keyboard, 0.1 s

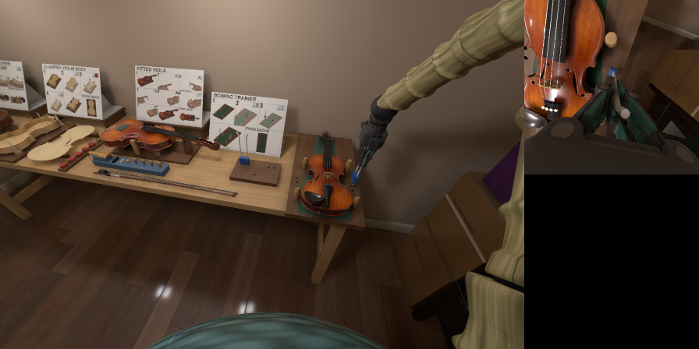R 413 556 682, -1 100 -1, 98 1 -21, 5. Base. Head -5 43. Camera 706, 0 68 73, 100 0 0

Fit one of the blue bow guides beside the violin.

> f1 s2 x5
